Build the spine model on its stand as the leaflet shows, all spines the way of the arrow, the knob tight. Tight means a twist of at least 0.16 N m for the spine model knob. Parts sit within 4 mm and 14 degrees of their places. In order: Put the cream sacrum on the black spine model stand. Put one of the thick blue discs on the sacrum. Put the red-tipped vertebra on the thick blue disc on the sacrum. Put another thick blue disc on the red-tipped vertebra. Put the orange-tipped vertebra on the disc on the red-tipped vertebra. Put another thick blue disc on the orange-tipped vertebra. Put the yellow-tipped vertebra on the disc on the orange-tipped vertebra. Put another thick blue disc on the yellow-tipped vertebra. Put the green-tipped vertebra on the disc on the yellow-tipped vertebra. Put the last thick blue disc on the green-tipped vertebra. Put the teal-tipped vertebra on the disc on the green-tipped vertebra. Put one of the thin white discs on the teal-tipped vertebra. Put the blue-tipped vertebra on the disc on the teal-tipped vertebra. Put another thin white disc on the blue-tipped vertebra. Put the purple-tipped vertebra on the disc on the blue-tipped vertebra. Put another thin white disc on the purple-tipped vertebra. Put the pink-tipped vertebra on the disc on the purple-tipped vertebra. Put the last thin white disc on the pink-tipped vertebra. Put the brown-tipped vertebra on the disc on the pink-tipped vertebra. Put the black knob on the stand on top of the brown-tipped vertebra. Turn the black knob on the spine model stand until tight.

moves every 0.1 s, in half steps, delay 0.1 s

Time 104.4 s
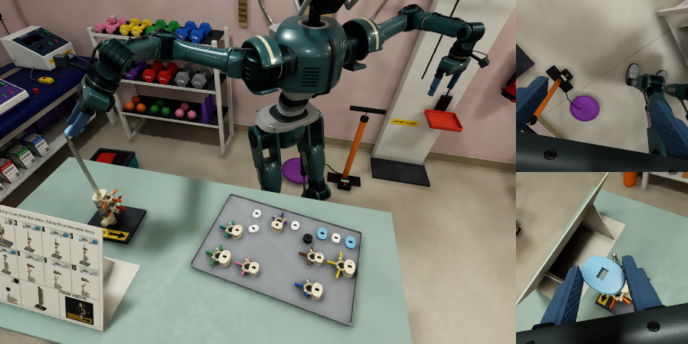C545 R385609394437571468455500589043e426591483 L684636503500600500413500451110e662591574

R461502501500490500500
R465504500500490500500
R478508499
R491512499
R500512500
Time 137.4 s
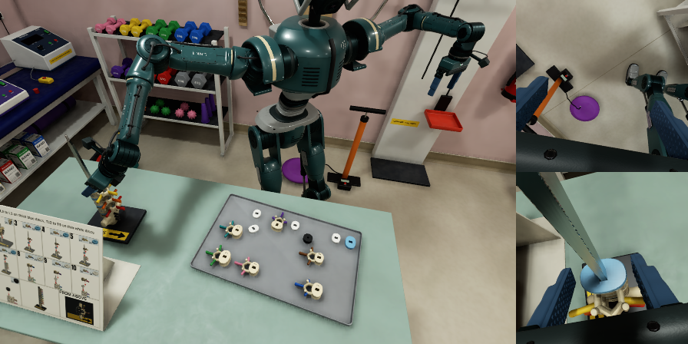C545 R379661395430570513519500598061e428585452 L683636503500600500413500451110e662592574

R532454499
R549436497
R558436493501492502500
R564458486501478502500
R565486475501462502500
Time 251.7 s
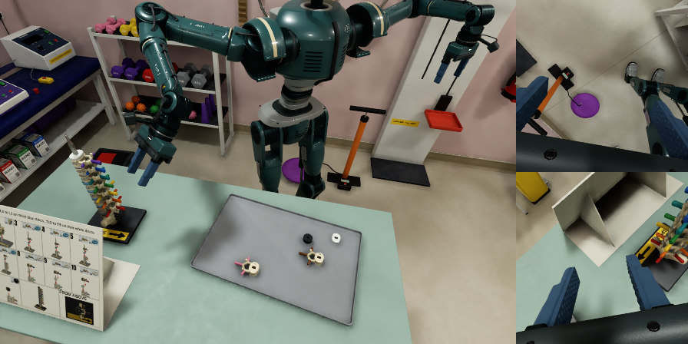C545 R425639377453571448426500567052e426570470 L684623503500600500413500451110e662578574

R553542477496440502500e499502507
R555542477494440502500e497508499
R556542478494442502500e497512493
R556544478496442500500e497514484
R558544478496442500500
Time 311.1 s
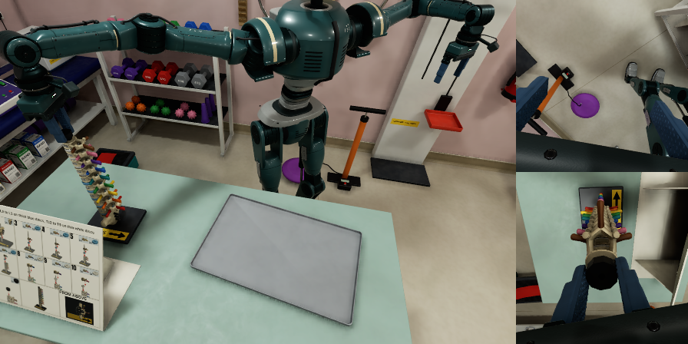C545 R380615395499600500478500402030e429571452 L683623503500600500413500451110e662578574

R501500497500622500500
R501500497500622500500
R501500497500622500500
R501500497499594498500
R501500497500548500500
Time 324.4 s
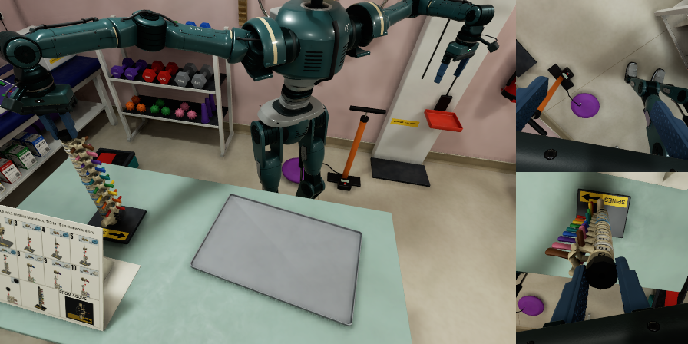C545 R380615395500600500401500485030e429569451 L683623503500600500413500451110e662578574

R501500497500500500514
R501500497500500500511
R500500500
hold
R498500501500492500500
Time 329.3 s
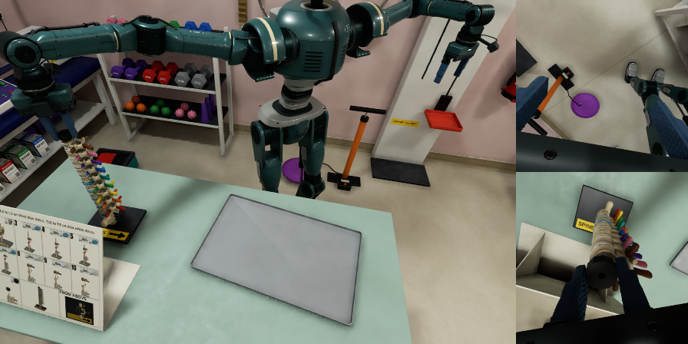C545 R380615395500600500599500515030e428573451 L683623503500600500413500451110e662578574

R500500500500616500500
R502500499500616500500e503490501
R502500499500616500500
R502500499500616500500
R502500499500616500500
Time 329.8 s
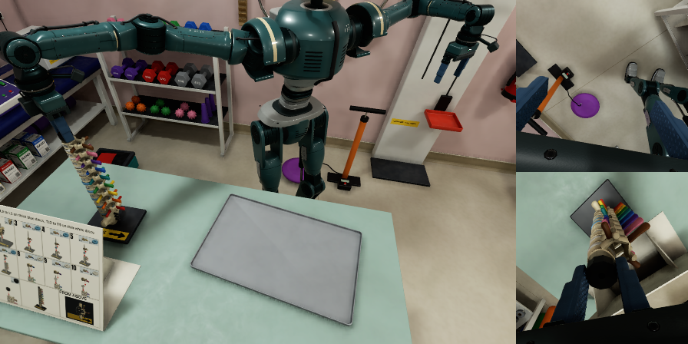C545 R380615395500600500562500422030e428572451 L683623503500600500413500451110e662578574

R502500499500616500500
R502500499500614500500
R502500499500616500500
R502500499500616500500
R502500499500616500500e503490501
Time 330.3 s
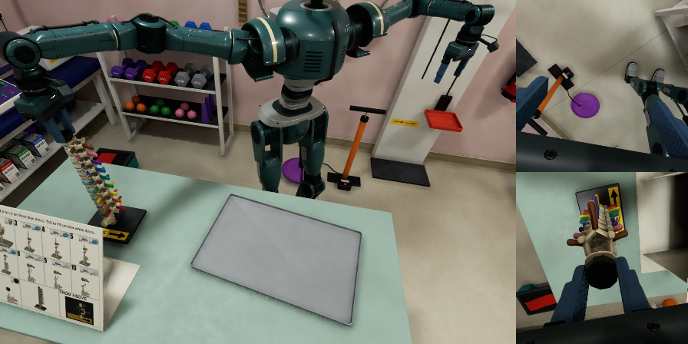C545 R380615395500600500463500407030e428571451 L683623503500600500413500451110e662578574

R502500499500616500500
R501500497500616500500
R501500497500608500500
R501500497500568500500
R501500497500526500500
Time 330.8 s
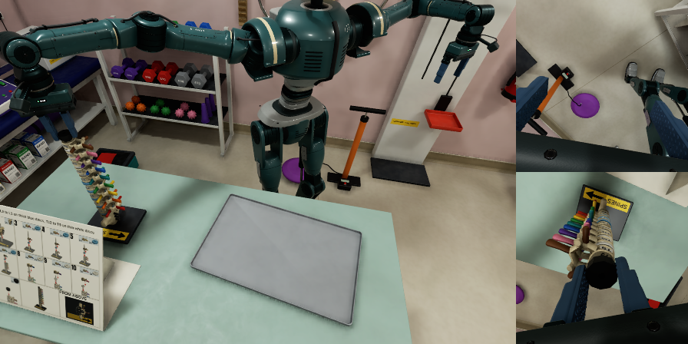C545 R380615395500600500402500480030e429570451 L683623503500600500413500451110e662578574

hold
hold
R501500497500500500515
R501500497500500500511
hold
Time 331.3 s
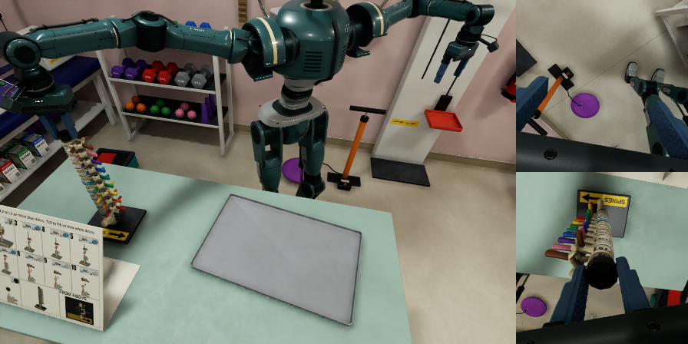C545 R380615395500600500401500486035e429570451 L683623503500600500413500451110e662578574

hold
R499500503500492500500
R500500500500452500500
R500500500500410500500
R500500500500388500500
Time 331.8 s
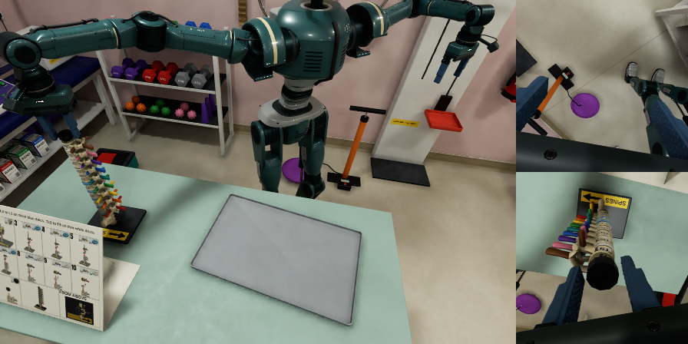C545 R380615395500600500407500464041e429570451 L683623503500600500413500451110e662578574

R500500500500384500500
R500500500500386500500
R500500500500384500500e501498502
R500500500500384500500
R501500502500384500500
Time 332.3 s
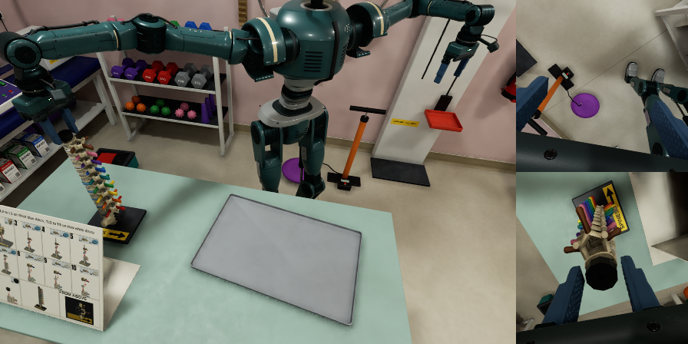C545 R380615395500600500484500401041e428571452 L683623503500600500413500451110e662578574

R500500500500384500500
R500500500500384500500
R500500500500386500500
R500500500500386500500
R500500500500384500500
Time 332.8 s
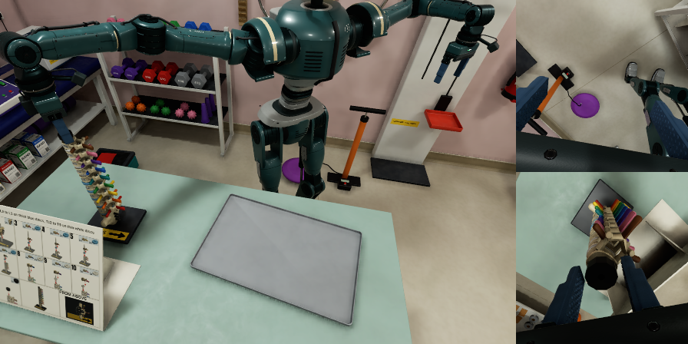C545 R380615395500600499577500436041e428573452 L683623503500600500413500451110e662578574

R500500500500384500500
R500500500500384500500
R500500500500384500500e502496499
R500500500501384502500
R498500501501392502500
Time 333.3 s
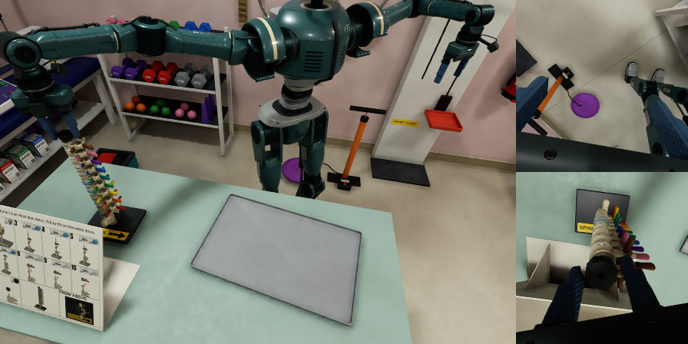C545 R380615395500600499593500535041e428573452 L683623503500600500413500451110e662578574

R500500500500430500500
hold
R500500500500496500500
hold
hold
R500500500500500500495
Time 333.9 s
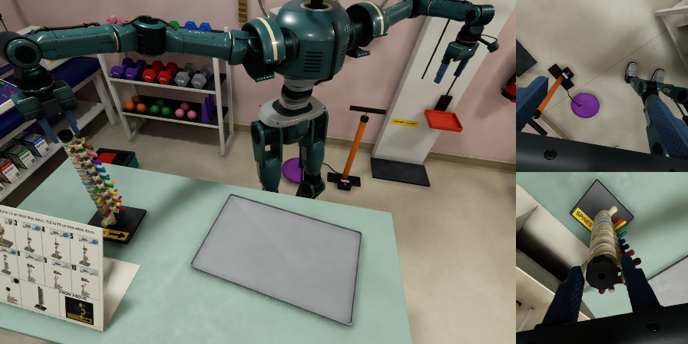C545 R380615395500600500571500570041e428573452 L683623503500600500413500451110e662578574

hold
hold
R500500500500500500495
hold
R500500500500500500495
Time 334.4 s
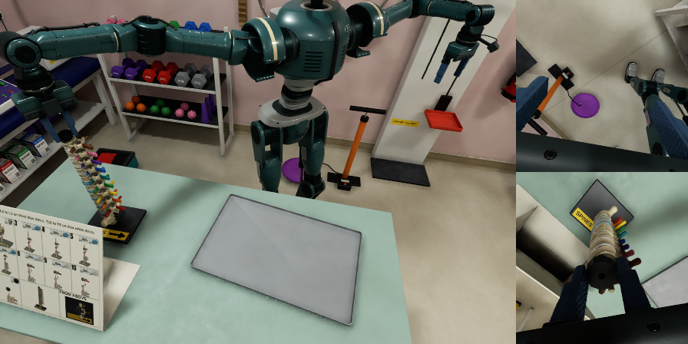C545 R380615395500600500571500570031e428573452 L683623503500600500413500451110e662578574

hold
hold
R500500500500508500500
R500500500500546500500
R500500500500586500505
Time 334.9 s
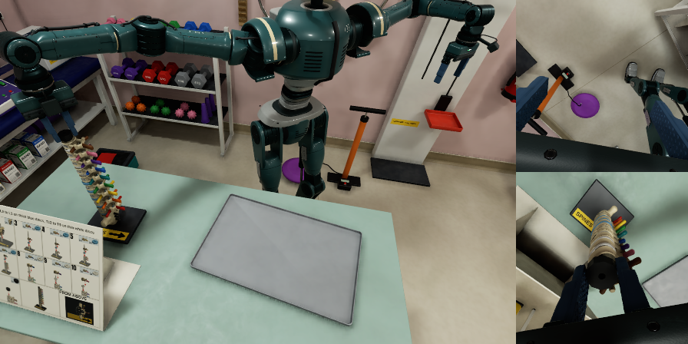C545 R380615395500600500580500561030e428573452 L683623503500600500413500451110e662578574

R500500500500606500500
R500500500500610500500
R502500499500612500500
R502500499500612500500e501492502
R502500499500612500500
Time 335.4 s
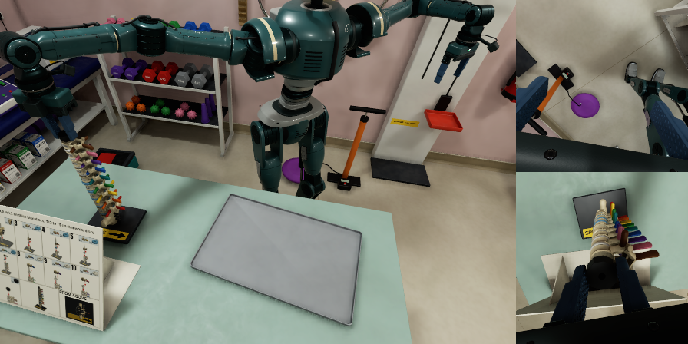C545 R380615395500600500597500476030e428573452 L683623503500600500413500451110e662578574

R502500499500610500500
R502500499500612500500
R502500499500612500500
R502500499500610500500
R502500499500610500500
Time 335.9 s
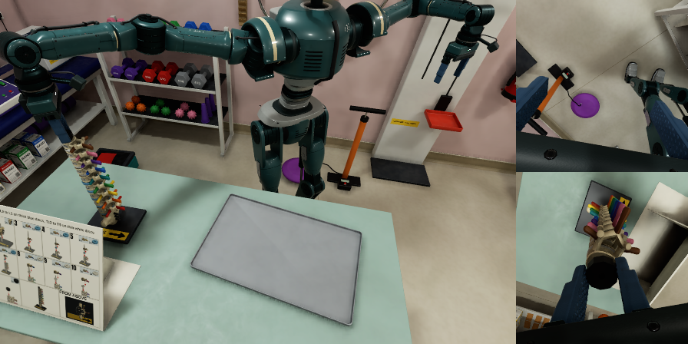C545 R380615395500600500522500403030e428572452 L683623503500600500413500451110e662578574

R502500499500612500500e502492499
R502500499500608500500
R502500499500584500500
R502500499500558500500
R502500499500548500500
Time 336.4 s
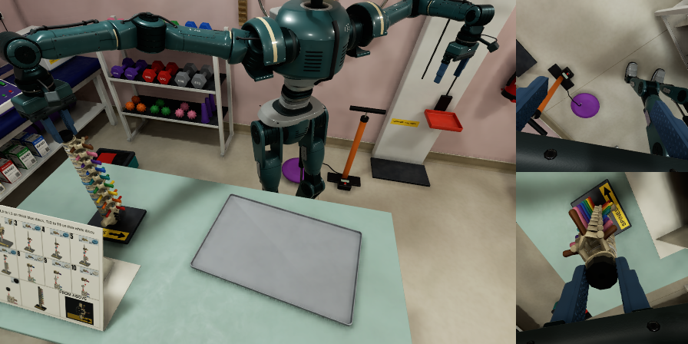C545 R380615395500600500448500415030e428571452 L683623503500600500413500451110e662578574

R502500499500542500500
R502500499500528500500
hold
hold
R502500499500514500500
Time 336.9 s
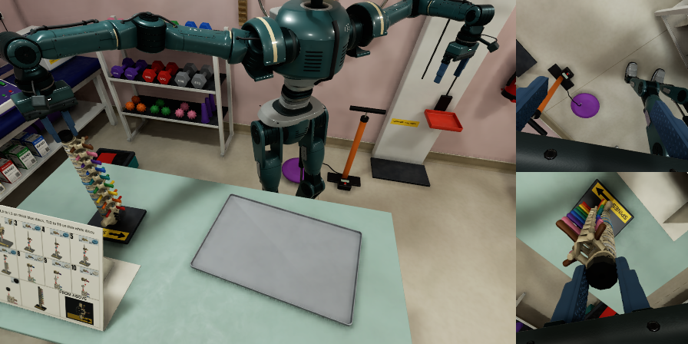C545 R380615395500600500429499430030e428571452 L683623503500600500413500451110e662578574

R502500499500530500500
R500500500500538500500
R500500500500536500500
R498500501500524500505
hold
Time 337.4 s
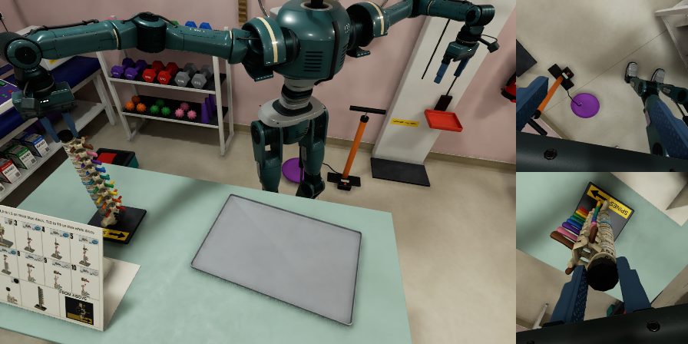C545 R380615395499600500415499448031e429570452 L683623503500600500413500451110e662578574

hold
hold
hold
R499500503500502500515
R499500503500502500513
hold
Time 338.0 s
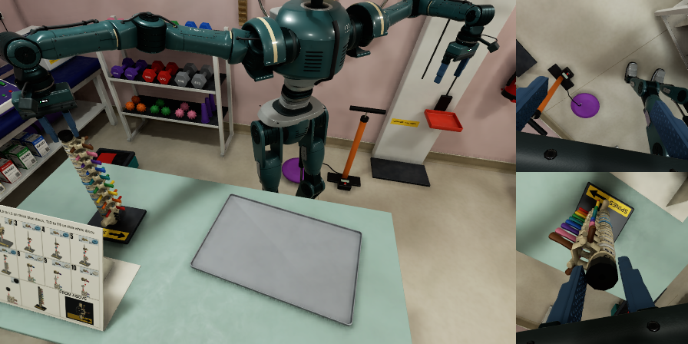C545 R380615395500600500413500450044e428571452 L683623503500600500413500451110e662578574

hold
R502490499
R500472500
R509458505
R523450514e503468527
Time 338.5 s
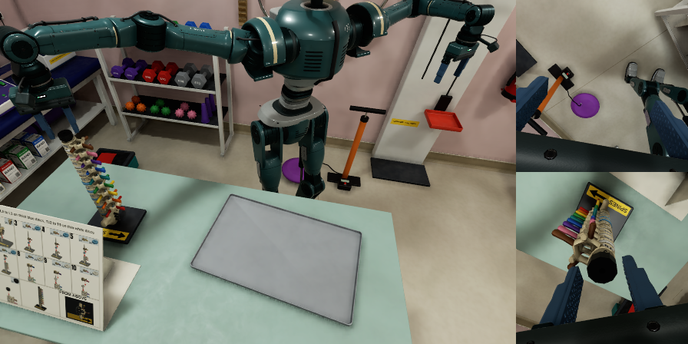C545 R381610395500600500413500450044e429569452 L683623503500600500413500451110e662578574

R541450526
R555460538
R558472539
R548482532
R532490519
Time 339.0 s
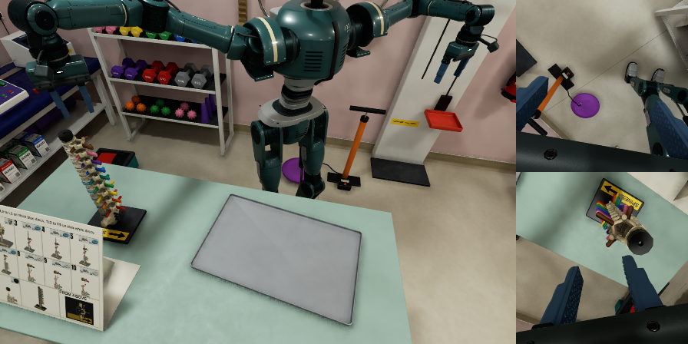C545 R393601403499600499413499450044e429561468 L684623503500600500413500451110e662578574

R514496507
hold
hold
hold
hold
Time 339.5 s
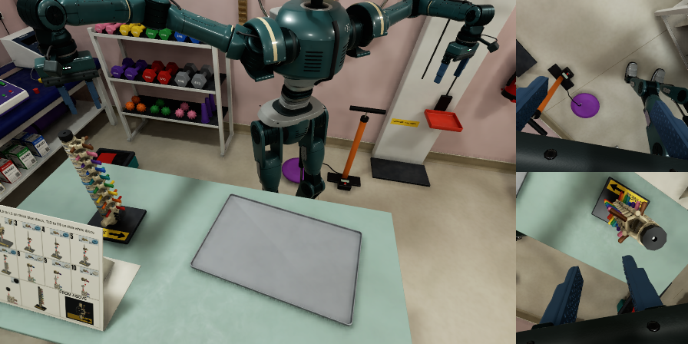C545 R395600404500600500413499450044e429561469 L683623503500600500413500451110e662578574

hold
hold
hold
hold
hold
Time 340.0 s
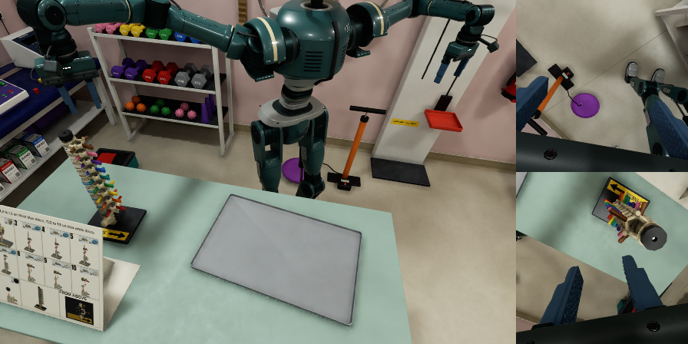C545 R395600404500600500413500450044e429561469 L683623503500600500413500451110e662578574

hold
hold
hold
hold
hold
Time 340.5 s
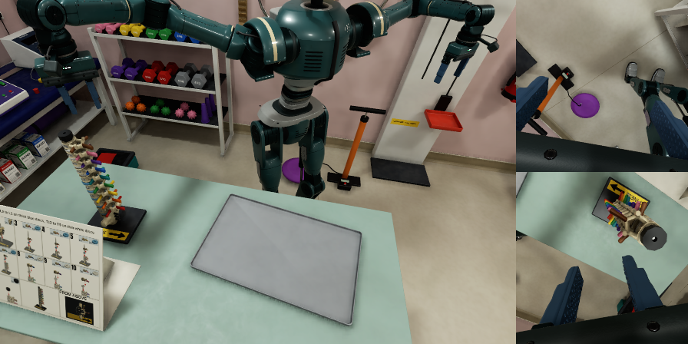C545 R395600404500600500413500450044e429561469 L683623503500600500413500451110e662578574

done
